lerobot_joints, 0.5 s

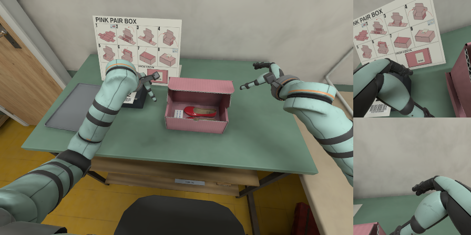R joints 30 48 -19 127 41 -79 116, 531 -190 1083, 52 57 -64, 84 -49 25, 81, tips 13 -10 103, 18 89 104, 4 90 105. L joints 35 21 -15 113 53 -117 102, 531 150 990, 15 -35 -92, -91 -42 1, 81, tips 13 10 103, 18 -86 105, 3 -89 106. Torso joints 290. Base. Head 6 50. Camera 109 6 1408, 58 7 -81, 10 -100 -1
{"right_j1.pos": 30.0, "right_j2.pos": 48.2, "right_j3.pos": -18.7, "right_j4.pos": 127.1, "right_j5.pos": 40.8, "right_j6.pos": -78.8, "right_j7.pos": 116.4, "right_grip.pos": 100, "right_thumb_x.pos": 12.6, "right_thumb_y.pos": -10.2, "right_thumb_z.pos": 103.1, "right_index_x.pos": 17.6, "right_index_y.pos": 89.0, "right_index_z.pos": 104.3, "right_middle_x.pos": 3.7, "right_middle_y.pos": 89.7, "right_middle_z.pos": 105.3, "left_j1.pos": 34.9, "left_j2.pos": 21.4, "left_j3.pos": -15.0, "left_j4.pos": 113.0, "left_j5.pos": 52.7, "left_j6.pos": -116.8, "left_j7.pos": 102.2, "left_grip.pos": 100, "left_thumb_x.pos": 12.7, "left_thumb_y.pos": 10.5, "left_thumb_z.pos": 103.2, "left_index_x.pos": 17.5, "left_index_y.pos": -85.5, "left_index_z.pos": 105.4, "left_middle_x.pos": 3.4, "left_middle_y.pos": -89.4, "left_middle_z.pos": 105.6, "t1.pos": 289.5, "forward.pos": 0.0, "left.pos": 0.0, "turn_left.pos": 0.0, "pan.pos": 5.7, "tilt.pos": 49.6}

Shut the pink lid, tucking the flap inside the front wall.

{"right_j1.pos": 49.0, "right_j2.pos": 55.0, "right_j3.pos": -29.0, "right_j4.pos": 134.4, "right_j5.pos": 60.4, "right_j6.pos": -102.3, "right_j7.pos": 106.7, "right_grip.pos": 100, "right_thumb_x.pos": 12.6, "right_thumb_y.pos": -10.6, "right_thumb_z.pos": 102.9, "right_index_x.pos": 17.5, "right_index_y.pos": 88.7, "right_index_z.pos": 104.1, "right_middle_x.pos": 3.7, "right_middle_y.pos": 90.0, "right_middle_z.pos": 105.3, "left_j1.pos": 39.6, "left_j2.pos": 25.2, "left_j3.pos": -4.9, "left_j4.pos": 89.0, "left_j5.pos": 78.8, "left_j6.pos": -102.7, "left_j7.pos": 69.2, "left_grip.pos": 100, "left_thumb_x.pos": 12.7, "left_thumb_y.pos": 11.0, "left_thumb_z.pos": 103.5, "left_index_x.pos": 17.7, "left_index_y.pos": -89.0, "left_index_z.pos": 103.8, "left_middle_x.pos": 3.4, "left_middle_y.pos": -89.7, "left_middle_z.pos": 105.6, "t1.pos": 288.6, "forward.pos": 0.2, "left.pos": 0.1, "turn_left.pos": 0.0, "pan.pos": 5.6, "tilt.pos": 49.6}
